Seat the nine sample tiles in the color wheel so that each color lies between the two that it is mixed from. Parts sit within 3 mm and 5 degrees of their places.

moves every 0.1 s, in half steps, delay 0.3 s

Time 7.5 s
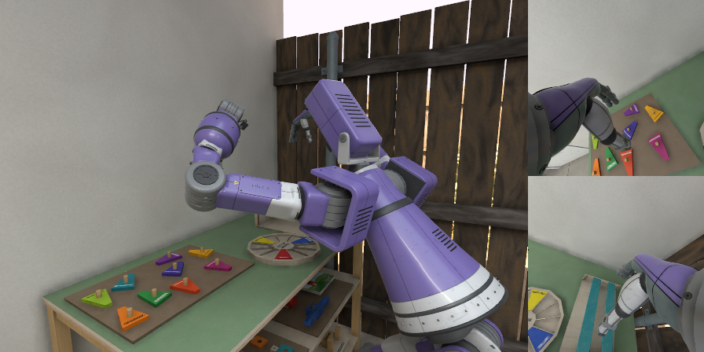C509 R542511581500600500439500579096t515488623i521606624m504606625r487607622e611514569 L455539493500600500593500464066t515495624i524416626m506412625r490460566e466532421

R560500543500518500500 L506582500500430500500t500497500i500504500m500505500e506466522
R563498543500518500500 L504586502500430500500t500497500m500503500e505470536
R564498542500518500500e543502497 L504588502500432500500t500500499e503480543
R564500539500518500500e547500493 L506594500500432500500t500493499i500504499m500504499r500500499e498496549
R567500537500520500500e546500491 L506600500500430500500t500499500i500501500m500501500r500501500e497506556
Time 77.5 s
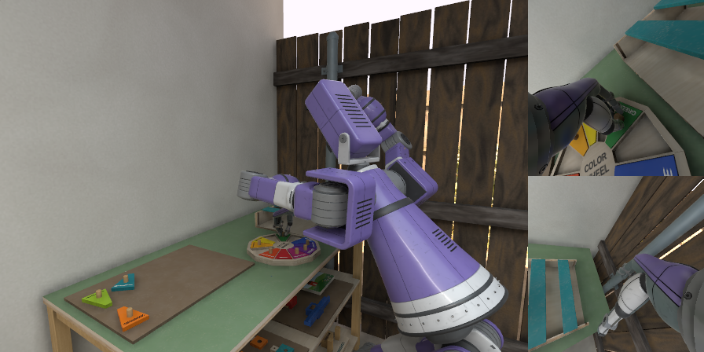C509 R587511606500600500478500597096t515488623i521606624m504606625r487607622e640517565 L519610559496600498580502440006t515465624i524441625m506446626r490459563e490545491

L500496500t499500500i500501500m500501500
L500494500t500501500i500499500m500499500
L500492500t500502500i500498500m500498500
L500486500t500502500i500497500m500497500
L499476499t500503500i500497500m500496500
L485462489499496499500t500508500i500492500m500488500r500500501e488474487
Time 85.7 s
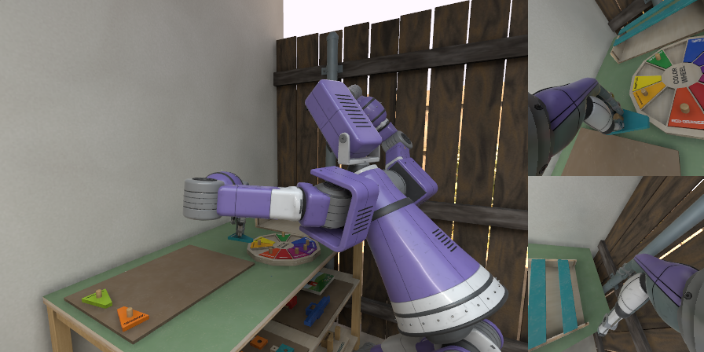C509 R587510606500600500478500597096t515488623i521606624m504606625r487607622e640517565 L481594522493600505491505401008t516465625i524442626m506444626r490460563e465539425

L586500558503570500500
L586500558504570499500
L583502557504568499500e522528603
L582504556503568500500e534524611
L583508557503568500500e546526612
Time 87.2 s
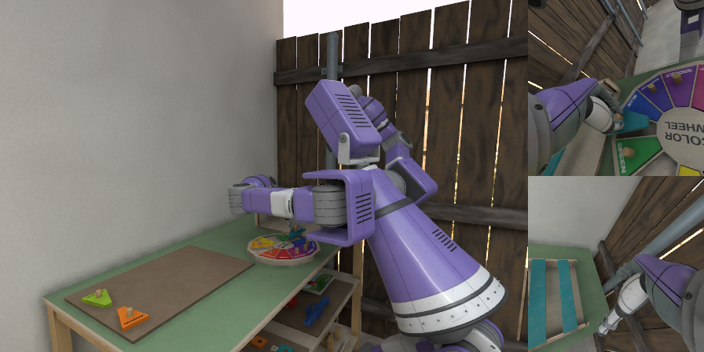C509 R587511606500600500478500597096t515488623i521606624m504606625r487607622e640517565 L532603557507599511400508495008t516465625i524442626m506444626r490460563e483554484

L497502500500504500500
L496504501501506499500
L496504501501508499500
L496504501501508499500
L499506501
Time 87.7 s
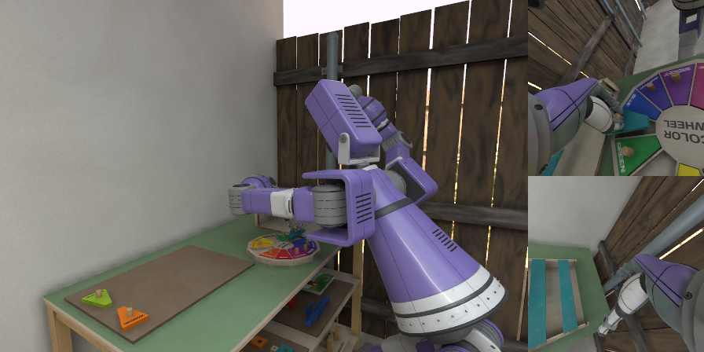C509 R587511606500600500478500597096t515488623i521606624m504606625r487607622e640517565 L532603556508599511400508496008t516465625i524442626m506444626r490460563e483554484

L500510500
L499514499
L499514499
L496512496
L496506493
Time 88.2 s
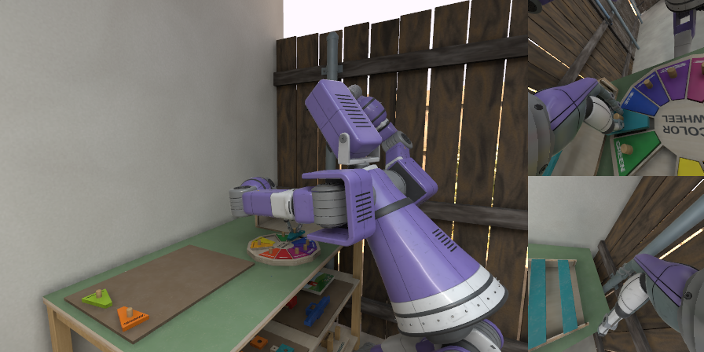C509 R587511606500600500478500597096t515488623i521606624m504606625r487607622e640517565 L531605557509599512400509500008t516465625i524442626m506444626r490460563e484556484

L496502493
L497502497499500501500
L501506501493500507500
L504510504487500509500e520484525
L502510506487500509500
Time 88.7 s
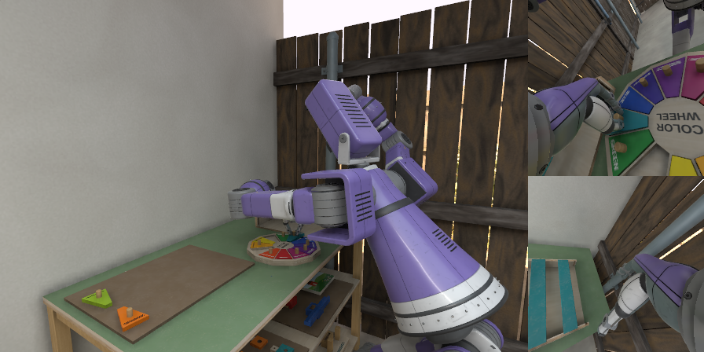C509 R587511606500600500478500597096t515488623i521606624m504606625r487607622e640517565 L530607555509599512400509500007t516465625i524442626m506444626r490460563e483558483

L501508504490500506500
L501504501
L500502500499500501500
hold
L500500500
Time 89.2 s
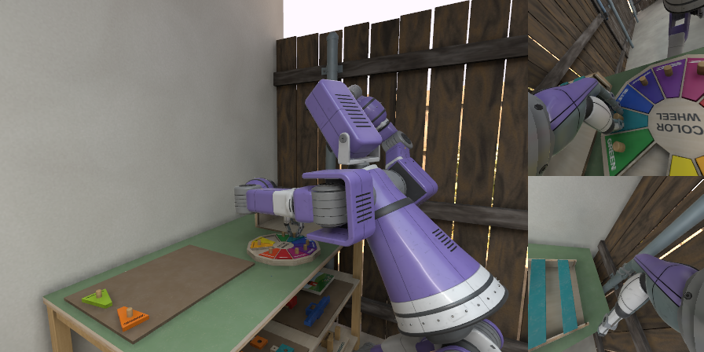C509 R587511606500600500478500597096t515488623i521606624m504606625r487607622e640517565 L531610556502600502400503500007t516465625i524442626m506443626r490460563e487555488

Lt500498499
L500498500t500499500i500501500m500501500
L500496500t500501500i500499500m500499500
L500494500t500501500i500498500m500498500
L500492500t500502500i500498500m500497500
L500486500t500503500i500497500m500497500
L497476497t500506500i500495500m500494500
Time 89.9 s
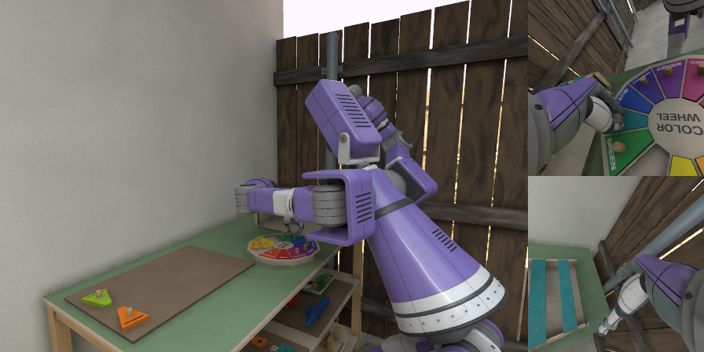C509 R587511606500600500478500597096t515488623i521606624m504606625r487607622e640517565 L531609556502600502400502500009t516466625i524441626m506443626r490460563e487555488

L485460486500490500500t500510500i500490500m500489500r500500502
L466452471500476500500t500511500i500488500m500487500
L438458448500456500500r500500502e429466411
L419476427499442499500m500495499r500500502e421468378
L408486414499434499500r500500501e425478352
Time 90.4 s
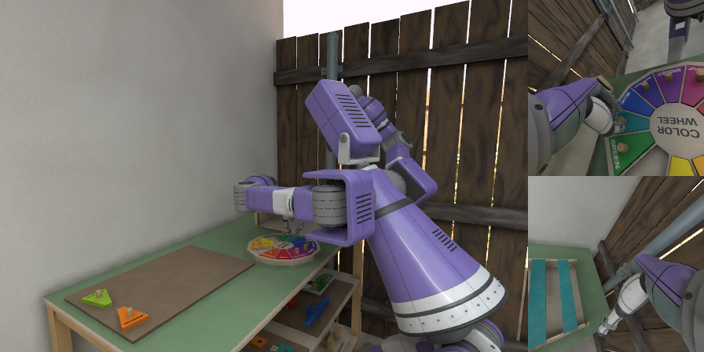C509 R587511606500600500478500597096t515488623i521606624m504606625r487607622e641517565 L530604555502600502400502497021t515472625i524435626m506436626r490460563e485553486

L408494411499434499500e445482354
L410498414499434499500e464482353
L408500411497432500500e479480353
L411500408497432500500
L411500408499432501500
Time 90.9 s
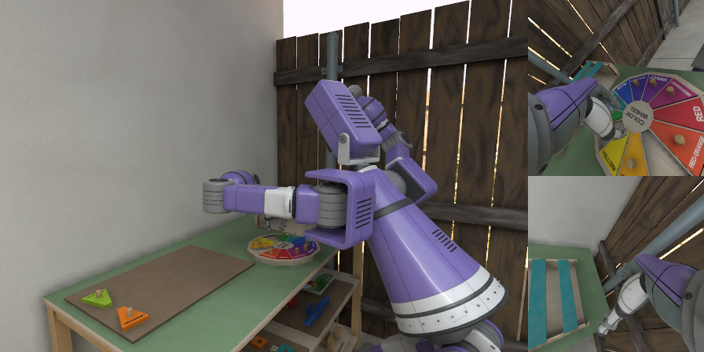C509 R587511606500600500478500597096t515488623i521606624m504606625r487607622e640517565 L508597536501600503415502448039t515480625i524426626m506426625r490460566e467545454

L412500407500432500500
L413500408499432499500
L414500405497432500500
L415500404497432500500
L419500406500434500500
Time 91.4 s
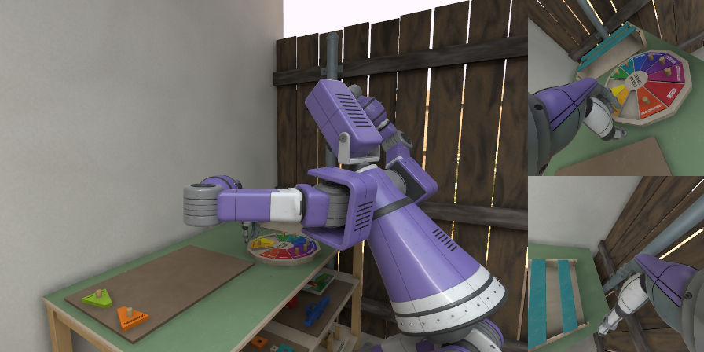C509 R587511606500600500478500597096t515488623i521606624m504606625r487607622e641517565 L484597512499600502463502407039t515480625i524426626m506426625r490460566e466543416

L419500403499432499500
L422500403497432500500
L422500400497432500500e552516441
L422500400499434501500e548518449
L424500399499432501500e544516459
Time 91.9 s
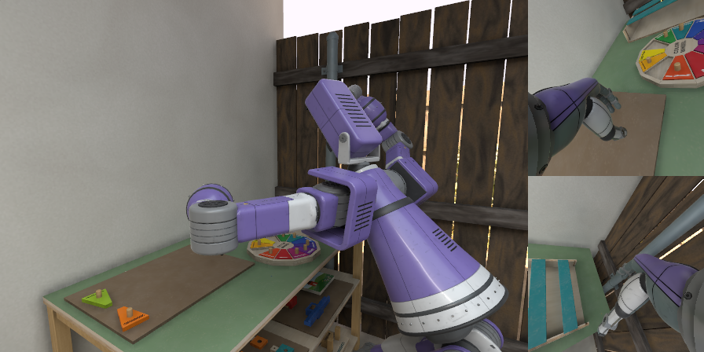C509 R587511606500600500478500597096t515488623i521606624m504606625r487607622e641517565 L461597486499600502526502403039t515480625i524426626m506426625r490460566e478547388

L425500398499432499500e539510466
L425500398499432499500e530508473
L427500396497434500500e522508483
L428502395497432500500e515510490
L430504397500432500500
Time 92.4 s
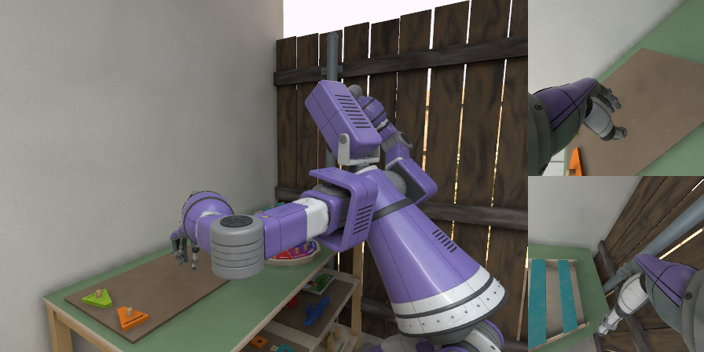C509 R587510606500600500478500597096t515488623i521606624m504606625r487607622e640517565 L438597456500600501582501443039t515480625i524426626m506426625r490460566e492551373

L434508398499436501500
L447512416497448500500
L460514437497460500500
L477518465499476501500
L491522487499490501500
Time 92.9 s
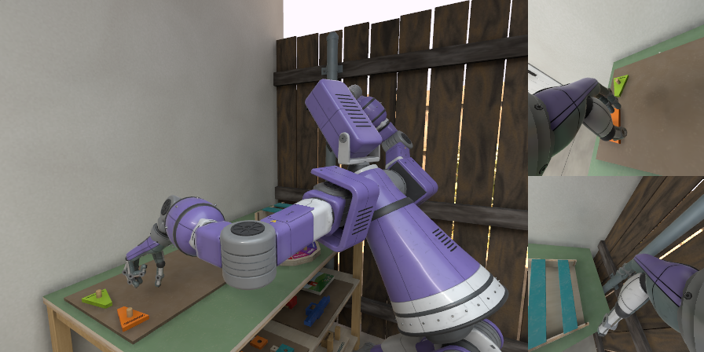C509 R587511606500600500478500597096t515488623i521606624m504606625r487607622e641517565 L421598430500600501600500496039t515480625i524426626m506426625r490460566e495553371

L497516497
L497508500
L499502501
hold
hold
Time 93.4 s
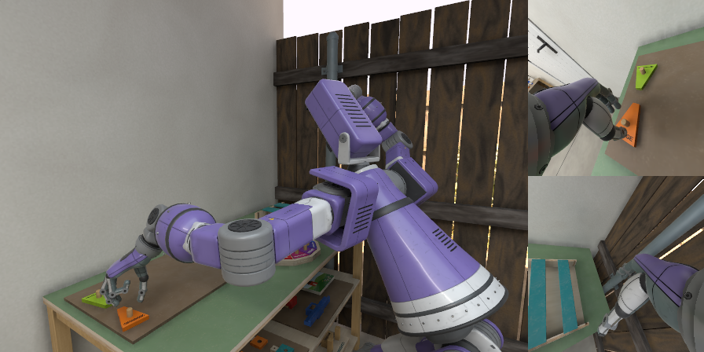C509 R587511606500600500478500597096t515488623i521606624m504606625r487607622e641517565 L415603421500600500599500517039t515480625i524426626m506426625r490460566e494552371

L501516501t500493499i500506499m500505500
L501530501
L501532501501500499500i500506500
L501526499t500496500i500504500m500505500
L501518499i500504500
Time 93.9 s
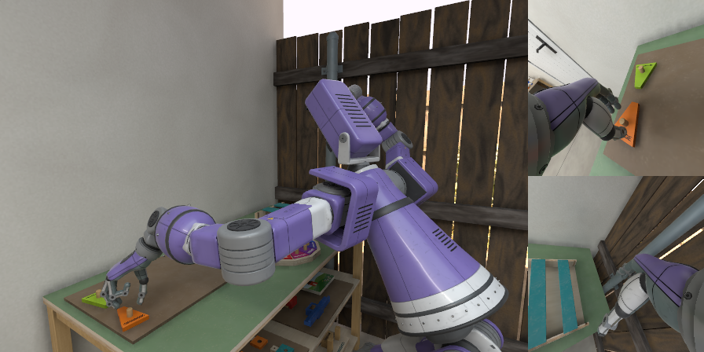C509 R587511606500600500478500597096t515488623i521606624m504606625r487607622e641517565 L415605421500600499599500517033t515477625i524429625m506428625r490460566e494552371

L500512500t500497500i500505500m500505500e501510501
Lt500497500i500505500m500505500e500508500
Lt500496500i500505500m500505500
Li500505500m500505500
Lt499497500i500505500m500505500
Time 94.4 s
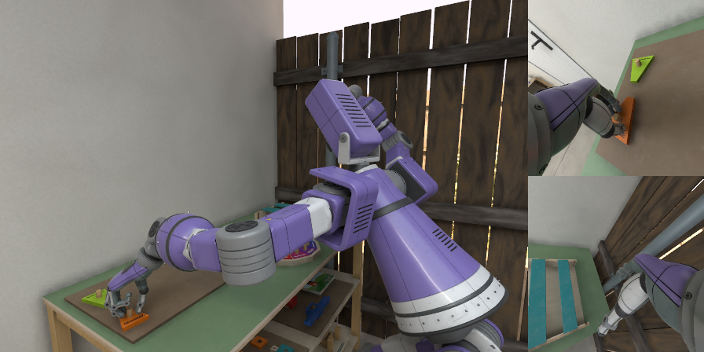C509 R587511606500600500478500597096t515488623i521606624m504606625r487607622e641517565 L416610421500600500599500517020t515471624i524436625m506435625r490460566e494552372

Lt499496500i499505500m500505500
Li499505500m500505500
Lt500498500i500505500m500505500
Li500501499m500501499
Lr500500498
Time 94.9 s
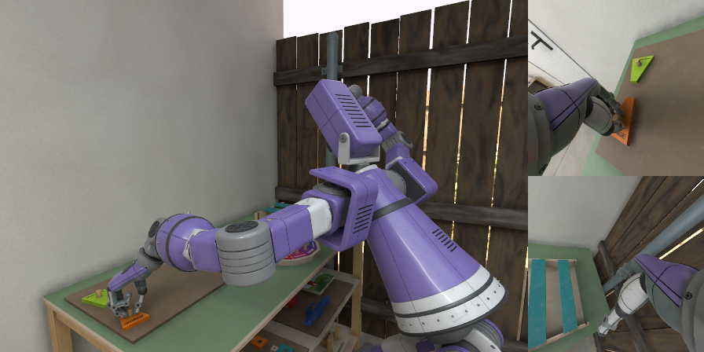C509 R587511606500600500478500597096t515488623i521606624m504606625r487607622e640517565 L416610421500600500599500517008t515466625i524444626m506443626r490460566e494552372

hold
Lt501497499
hold
L500498500
L500484500
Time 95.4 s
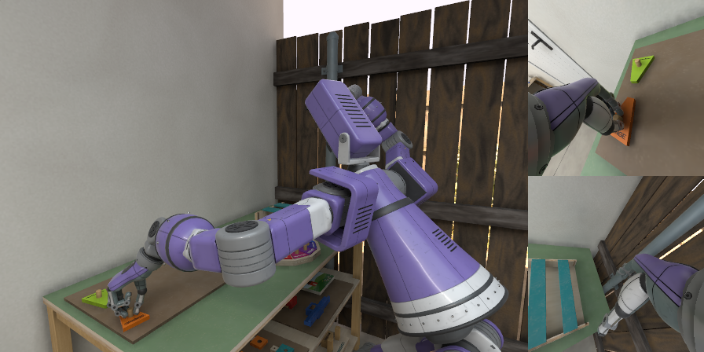C509 R587511606500600500478500597096t515488623i521606624m504606625r487607622e640517565 L416610421500600500599500517008t515466625i524444625m506443625r490460564e494552372

L501466501500502500500
L505450514500506500500
L514442533500514500500
L528446568497530500500
L541462597496544498500
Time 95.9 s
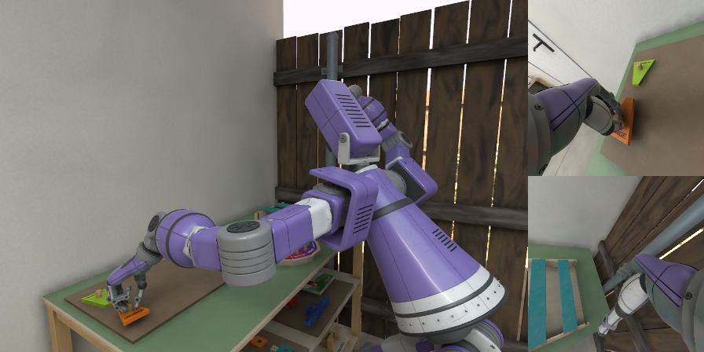C509 R587511606500600500478500597096t515488623i521606624m504606625r487607622e640517565 L416606421500600500599500516008t515466624i524443625m506443625r490460564e494552371

L549478609497550497500
L554488612497552497500
L560496613497554497500
L561500611497554497500
L566500607497552500500
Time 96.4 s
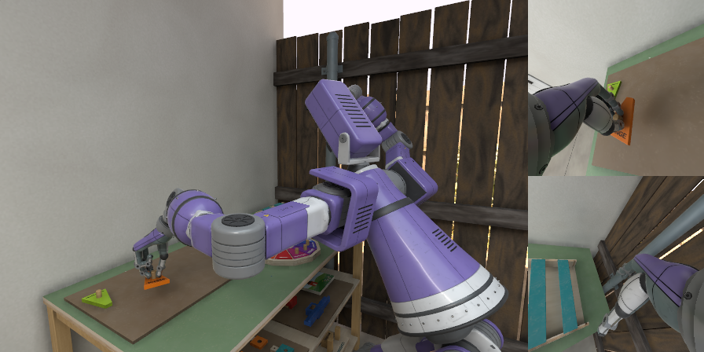C509 R587511606500600500478500597096t515488623i521606624m504606625r487607622e640517565 L427595446501600497597499476008t515466624i524443625m506443625r490460564e489550376

L570500606497554500500t499498499r500499499
L573500604497554500500
L577500602497554500500e460486557
Re497504503 L578500597497554500500e462480560
L583500597497556500500
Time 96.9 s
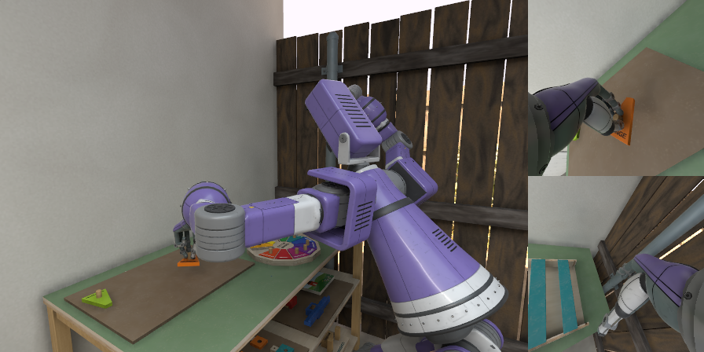C509 R587511606500600500478500597096t515488623i521606624m504606625r487607622e640517565 L444595473499600494577496436008t515466624i524443625m506443625r490459563e481547385

L585500593497554500500
L587502589497552500500
L588502585499552501500
L594502585499554501500e475484592
L596508581499552501500e482482594
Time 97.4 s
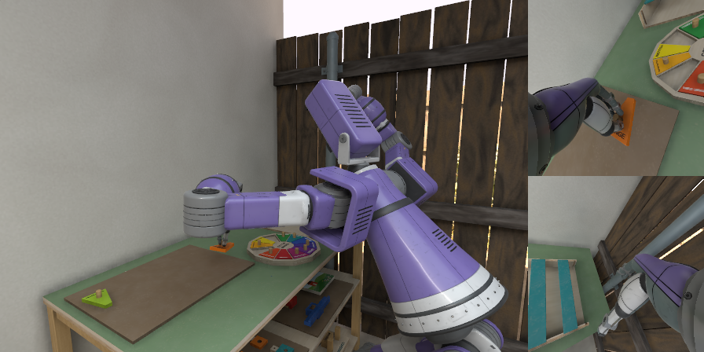C509 R587511606500600500478500597096t515488623i521606624m504606625r487607622e640517565 L468595501494599491531494405008t515466624i524443625m506443625r490459563e469542407

L592514574499548501500e489490596
L576524558500540500500e494502578
L554530540500528500500
L526530520500514500500
L508526506
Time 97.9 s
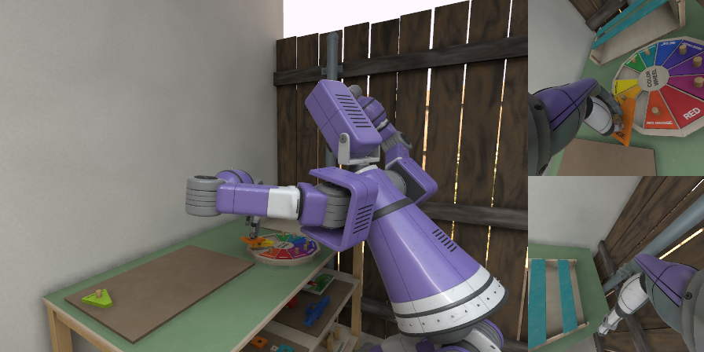C509 R587511606500600500478500597096t515488623i521606624m504606625r487607622e640517565 L493598521489599493486492401008t515466624i524444625m506443625r490459563e464540432

L500518500
hold
L499502499
hold
L500500500
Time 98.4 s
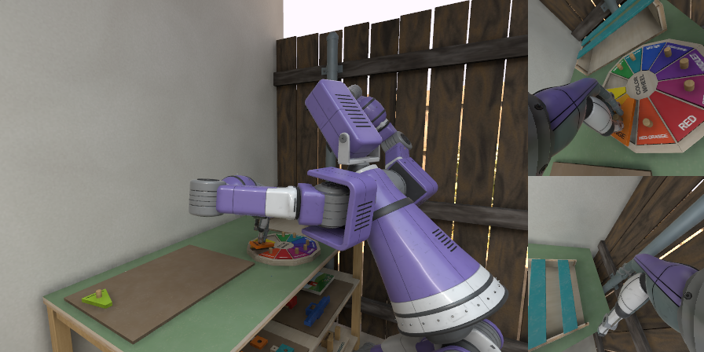C509 R587511606500600500478500597096t515488623i521606624m504606625r487607622e640517565 L496604524488599494479491403008t515466624i524444625m506443625r490459563e464542437

hold
L500500500503500500500
L499506499504500499500
L496510496507500496500
L497512497
L501514499
L505512503
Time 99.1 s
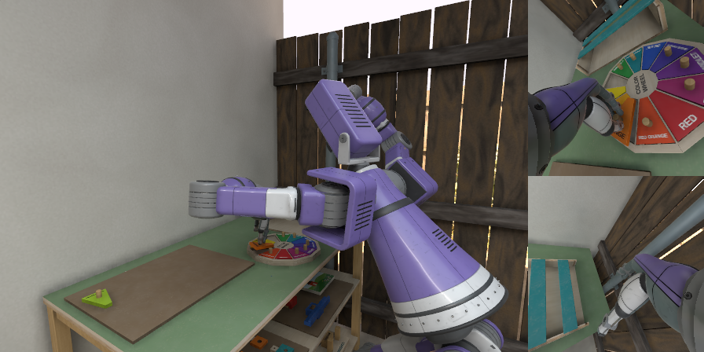C509 R587511606500600500478500597096t515488623i521606624m504606625r487607622e640517565 L496605524489599497480495402008t515466624i524444625m506443625r490459563e464544434

L507506505
L505502503
L504502502500500497500
L500508500505502490500t501498500
L496512498508502488500
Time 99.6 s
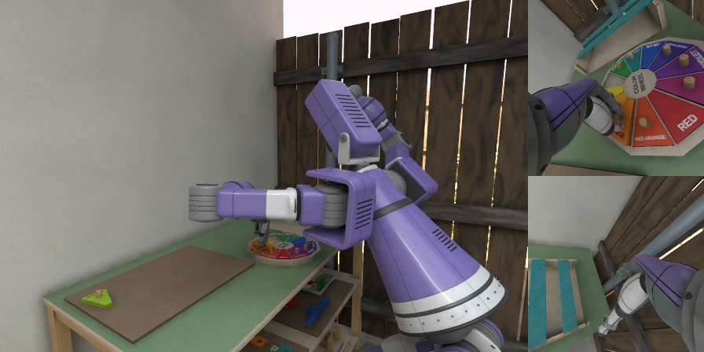C509 R587511606500600500478500597096t515488623i521606624m504606625r487607622e640517565 L497607524490599498480496402008t515466624i524444625m506443625r490459563e464545435

L495510497508500488500
L495508497506498489500
hold
hold
hold
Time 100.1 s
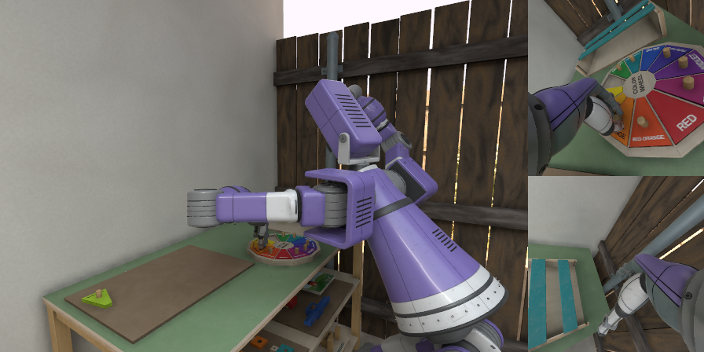C509 R587511606500600500478500597096t515488623i521606624m504606625r487607622e640517565 L497610524499600503479502402008t515467624i524444625m506443625r490459563e464548432

L500498500t500499500
L500496500t499500500i500501500m500501500
L500494500t500501500i500499500m500499500
L500494500t500502500i500498500m500498500
L500486500t500502500i500497500m500497500
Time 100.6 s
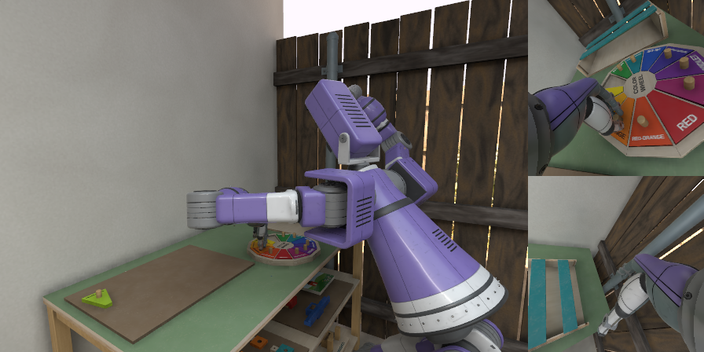C509 R587511606500600500478500597096t515488623i521606624m504606625r487607622e640517565 L496609524500600503479503402009t515467625i524444625m506443625r490459563e464549430

L499474499t500503500i500496500m500496500e499480493
L484458488500496497500t500508500i500490500m500491500r500500501
L463450474499492499500t500512500i500486500m500487500r500501502
L435460454500484500500t500509500m500489500
L410476435500478500500r500501502
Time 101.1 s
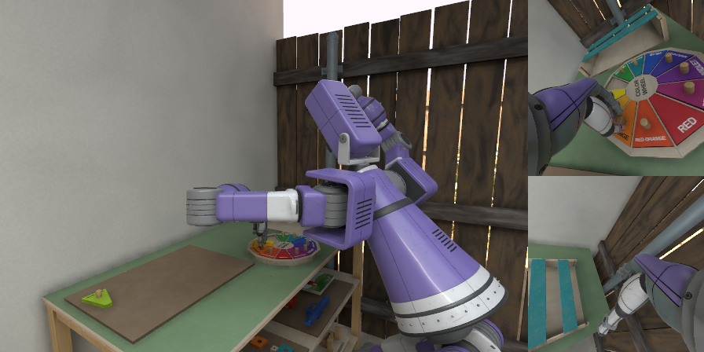C509 R587511606500600500478500597096t515488623i521606624m504606625r487607622e640517565 L496605523500600504480504402015t515470625i524440625m506439625r490459563e464546430

L397488426497474500500
L396496424497474500500r500500501e525502419
L397500426497474500500e526500429
L397500426499474501500
L393502424499474501500
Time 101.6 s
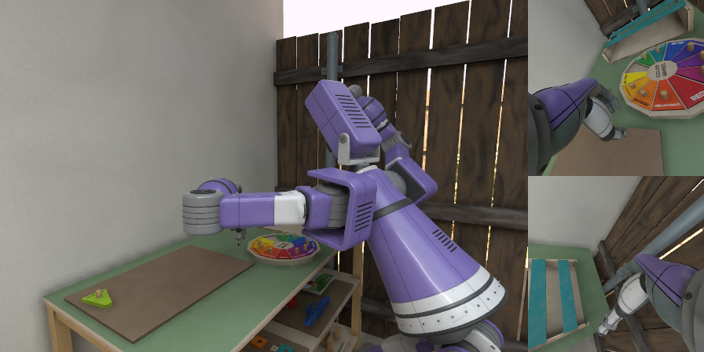C509 R587510606500600500478500597096t515488623i521606624m504606625r487607622e640517565 L471597506500600503501503400038t514480625i524427625m506427625r490460566e469545406

L394500426497474500500
L396500424497474500500
L397500426500474500500
L397502426500472500500
L396500424499472501500
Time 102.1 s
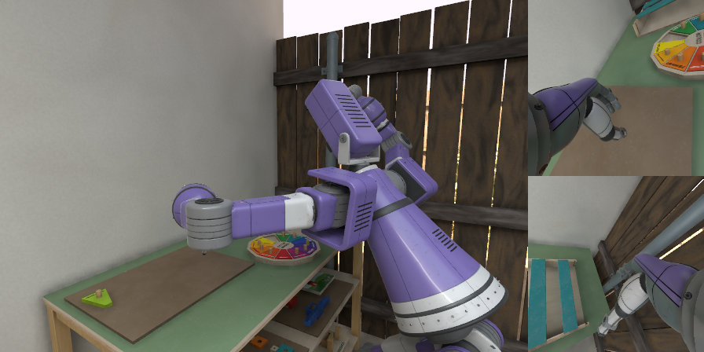C509 R587511606500600500478500597096t515488623i521606624m504606625r487607622e640517565 L443597486500600502525502403038t514480625i524427625m506427625r490460566e475547393

L396502424497474500500
L396500424497474500500
L399500429499474501500
L395502427499474501500e486494523
L397506429499474501500e478492533
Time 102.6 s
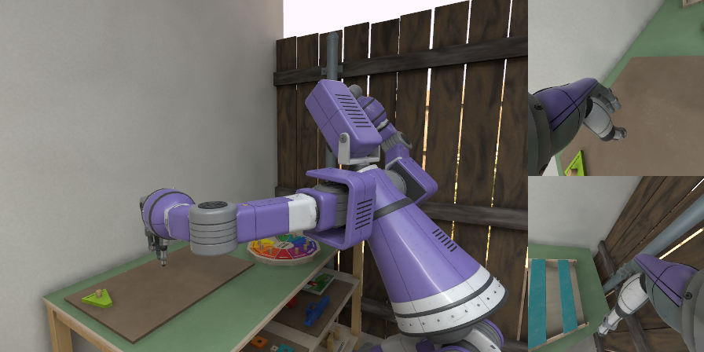C509 R587511606500600500478500597096t515488623i521606624m504606625r487607622e640517565 L417597467501600501546501411038t514480625i524427625m506427625r490460566e477547390

L399508429499474501500e476496545
L417510440499478501500e473500548
L437516457499484501500
L463520477497490503500
L484522490
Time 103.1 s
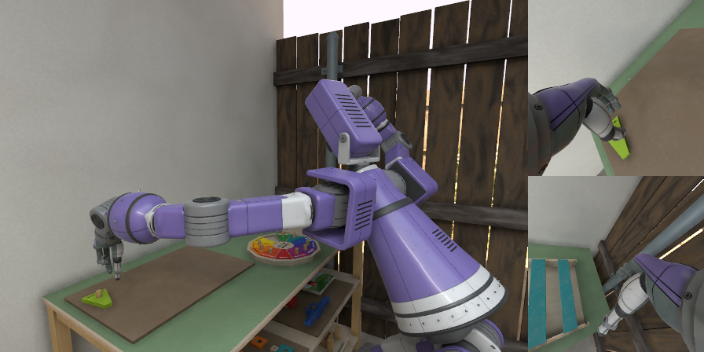C509 R587511606500600500478500597096t515488623i521606624m504606625r487607622e640517565 L390599448501600501566500425038t514480625i524427625m506427625r490460566e472547398

L493514498
L499508501500500500500
hold
hold
hold
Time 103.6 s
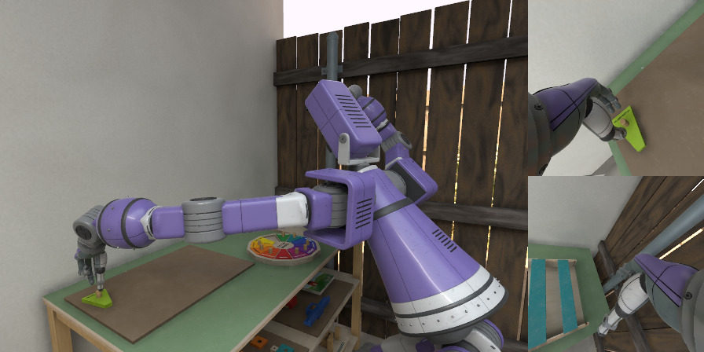C509 R587510606500600500478500597096t515488623i521606624m504606625r487607622e640517565 L383603443500600500570500429038t514480625i524427625m506427625r490460566e469548406

L501512499t501496500i500502500m500503500
L503524497500500503500t501494500i500504500m500505500
L501530499t500494500
L501526499t500495500i500504500m500505500
L500518500t500495500i500504500m500505500
L500510500t500495500i500504500m500505500
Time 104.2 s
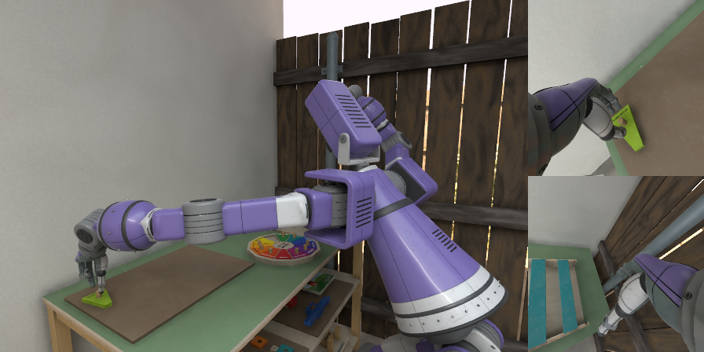C509 R587511606500600500478500597096t515488623i521606624m504606625r487607622e640517565 L383606443500600500570500429033t515477625i524429625m506429625r490460566e469549405

Lt500495500i500504500m500505500
Lt500495500i500504500m500505500
L500500500t500495500i500504500m500505500
Lt500495500i500504500m500505500
Lt500495500i500504500m500505500
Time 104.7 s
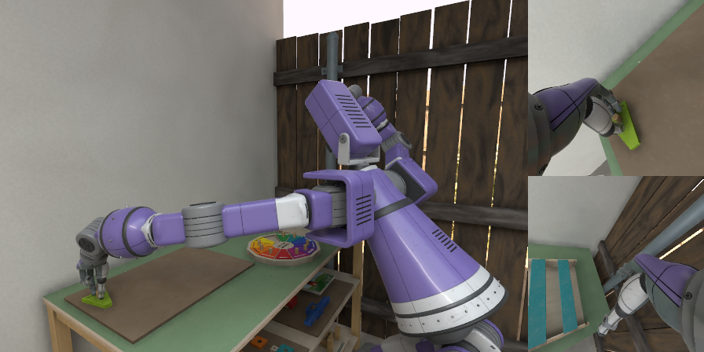C509 R587511606500600500478500597096t515488623i521606624m504606625r487607622e640517565 L384610443499600500570500429017t515469625i524435625m506437625r490460566e469551405

Lt500499500i500505500m500501500
Li500505500
Lt500500499i500505500
Lt500497499i499500500m500502499
Lt500495499i499500500r500500499
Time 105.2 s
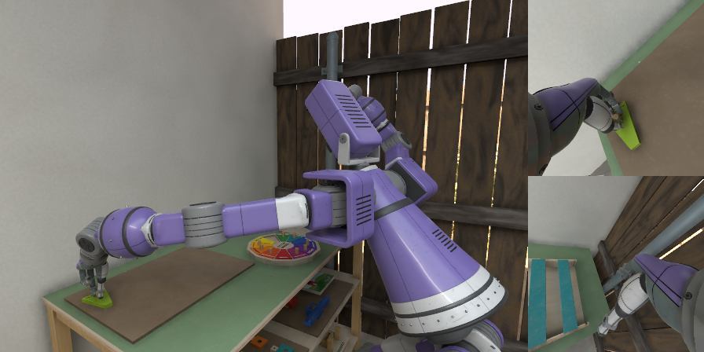C509 R587511606500600500478500597096t515488623i521606624m504606625r487607622e640517565 L384610443499600500570500429009t515465625i524441625m506442626r490460566e469551405

Lr500500498
Li500501499m500502499
L500498500r500499498
L500486500
L501468501
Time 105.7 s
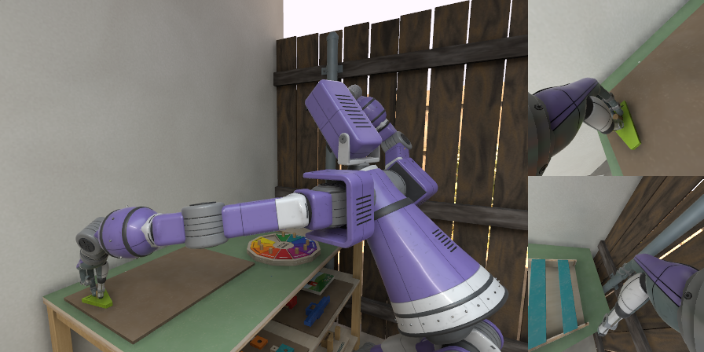C509 R587511606500600500478500597096t515488623i521606624m504606625r487607622e640517565 L384610443499600500570500429008t515464625i524442626m506441626r490460565e469551405

L509450510
L524440524500502500500
L550446547500506500500
L572462567501508501500
L584476580501510501500
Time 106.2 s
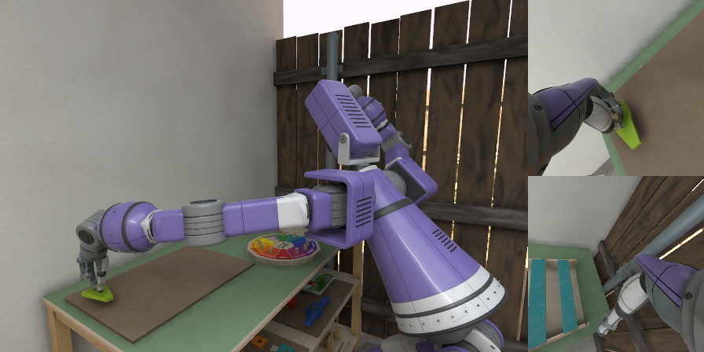C509 R587511606500600500478500597096t515488623i521606624m504606625r487607622e640517565 L384604444499600500570500429007t515464625i524442625m506441626r490459563e470549403

L590486583503510500500
L590496583503510500500
L590500583503510500500
L590500583503510500500e497494503
L590500586501510501500e491492511
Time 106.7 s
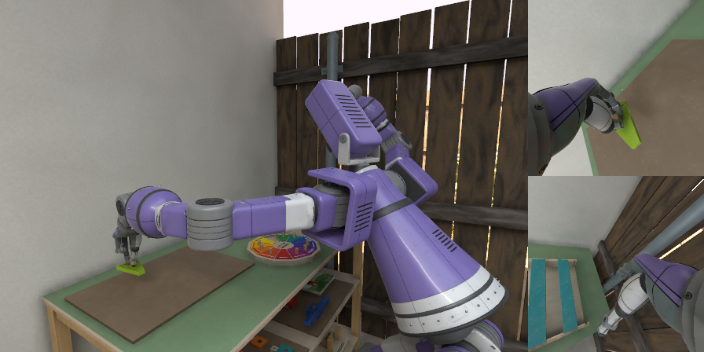C509 R587511606500600500478500597096t515488623i521606624m504606625r487607622e640517565 L403594461498600501565502424007t515464625i524442625m506441626r490459563e475547393

L590500586501510501500e486492520
L589500582503510500500e484494527
L590498583503510500500e481492536
L590500583503510500500e479490545
L587500583501510501500
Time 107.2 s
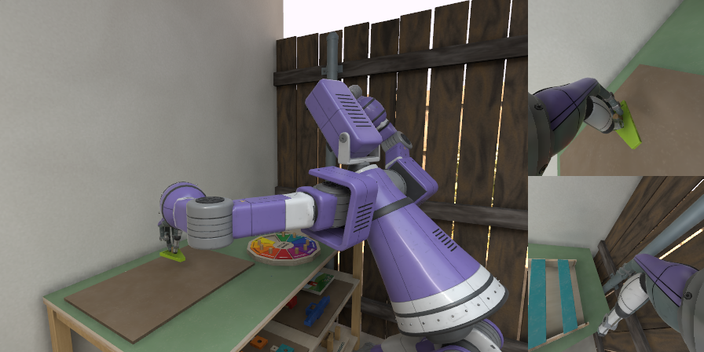C509 R587511606500600500478500597096t515488623i521606624m504606625r487607622e640517565 L428594484496600502558504418007t515464625i524442625m506441626r490459563e474546395

L590500583501510501500
L589500582503510500500
L586500582503510500500e480488580
L587500583503510500500e483486590
L590500583503510500500e487490591
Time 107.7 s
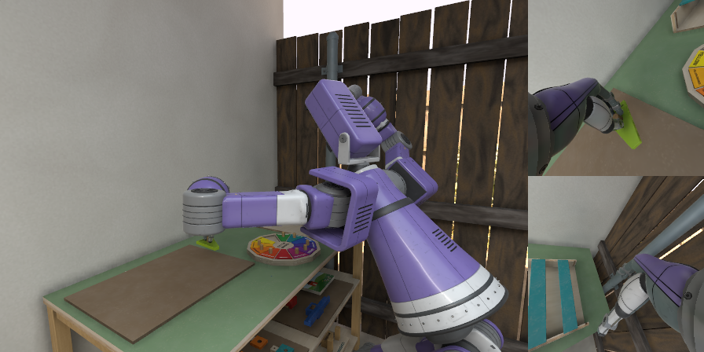C509 R587511606500600500478500597096t515488623i521606624m504606625r487607622e640517565 L455594509495600505549507413007t515464625i524442625m506441626r490459563e467543412

L587500580501510501500e494494599
L590498583501510501500e501492606
L589500582503510500500e509496607
L589502582504510502500e516502606
L587508583504510502500e523504605
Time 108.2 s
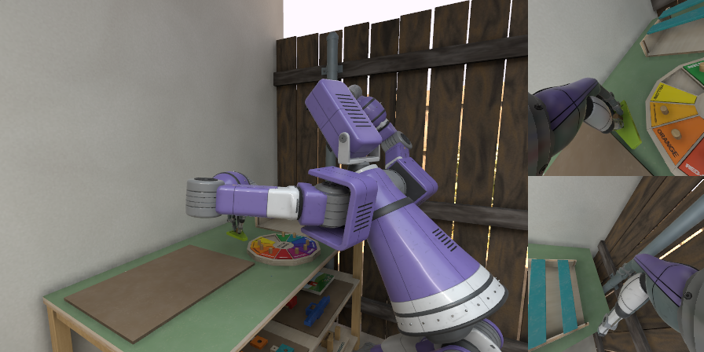C509 R587511606500600500478500597096t515488623i521606624m504606625r487607622e640517565 L479594532494600507541508409007t515464625i524442625m506441626r490459563e465540438

L584514580503510500500e531506601
L568522562501508501500
L548530543501506501500
L524530521
L507526507
